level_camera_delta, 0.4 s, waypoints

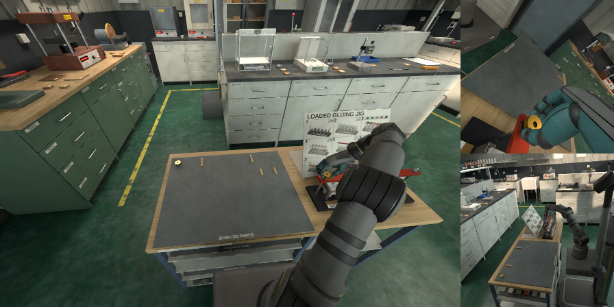R 364 485 422, -1 100 2, -99 -1 16, 19, tips 14 22 104, 17 53 105, 3 55 104. Base. Camera 633, 0 67 75, 100 0 0

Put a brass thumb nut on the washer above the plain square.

R497501503500624500485t501516495i499489496m500495498 B500500500
